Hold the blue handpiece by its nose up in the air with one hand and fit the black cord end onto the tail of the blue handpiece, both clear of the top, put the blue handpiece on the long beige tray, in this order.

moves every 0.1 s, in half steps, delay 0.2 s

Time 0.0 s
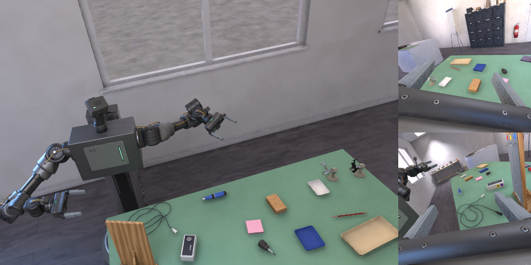C535 R339768502599507512511518402110e225797521 L519740590572507430435543438110e468776683

hold
B500500504
B500500514
B500500528
L500500503 B500500541
R504500501 L502500504 B500500552
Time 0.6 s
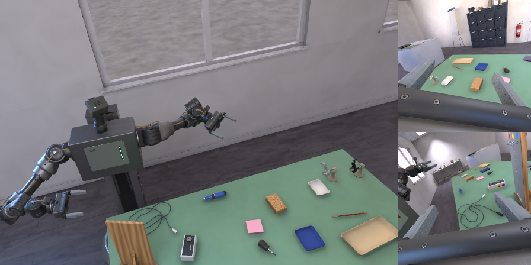C535 R344768501598507516515518403110e229797516 L520740597574507434438544435110e465776689

L502500504 B500500561
L500500503 B500500568
B500500571
B500500573
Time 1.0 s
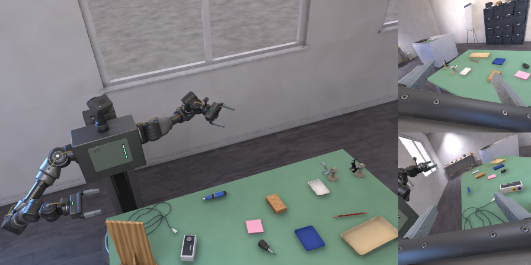C535 R365768504594507534532518407110e249797497 L520740631585507448451544425110e450776710

B500500571
B500500567
B500500558
B500500549
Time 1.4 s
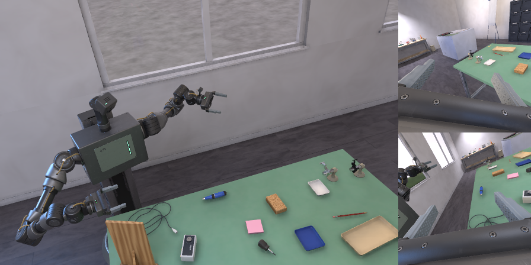C535 R389768512584507553552518416110e277797480 L513740669594507468468543416110e426776731

B500500537
L501500497 B500500524
R497500499 B500500510
R497500497 L500500496
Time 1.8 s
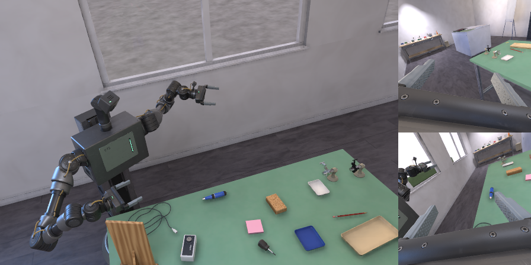C535 R401768519577507563561518423110e294797473 L506740689598507479478543413110e412776741

hold
hold
hold
hold
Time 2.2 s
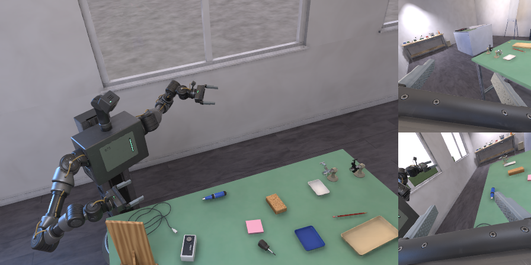C535 R401768518577507563561518423110e294797473 L505740689598507479479543413110e412776741

E494501
E472505
E440511
E407516
E384520
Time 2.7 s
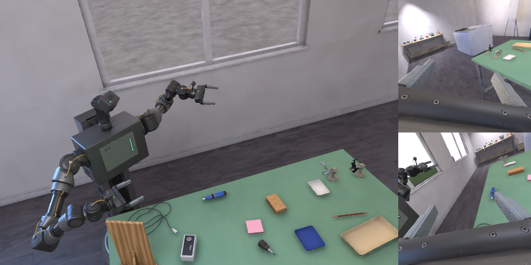C535 R401768518577507563561518423110e294797473 L505740689598507479479543413110e412776741

E378522
E388520
E414515
E448509
